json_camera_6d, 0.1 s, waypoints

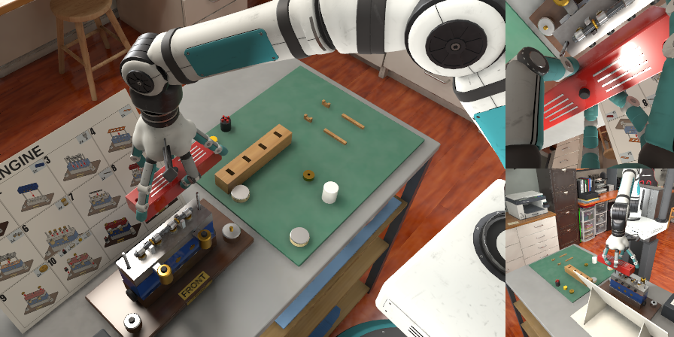R -147 8 907, -1 62 78, -74 -53 41, 46, tips 0 -32 146, 99 -33 139, 17 26 146, -17 26 146, -98 -34 141. Base. Camera 951, 1 -63 -78
{"arm": {"position": [-0.147, 0.008, 0.907], "rotation": [-0.667, 0.582, -0.464, -0.745, -0.526, 0.410], "gripper": 0.046, "thumb": [0.000, -0.032, 0.146], "index": [0.099, -0.033, 0.139], "middle": [0.017, 0.026, 0.146], "ring": [-0.017, 0.026, 0.146], "little": [-0.098, -0.034, 0.141]}, "base": [0.000, 0.000, 0.000]}

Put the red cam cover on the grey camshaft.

{"arm": {"position": [-0.157, 0.030, 0.887], "rotation": [-0.676, 0.573, -0.463, -0.737, -0.533, 0.416], "gripper": 0.031, "thumb": [0.000, -0.005, 0.132], "index": [0.095, -0.031, 0.142], "middle": [0.012, 0.004, 0.136], "ring": [-0.011, 0.003, 0.136], "little": [-0.099, -0.033, 0.140]}, "base": [0.000, 0.000, 0.000]}
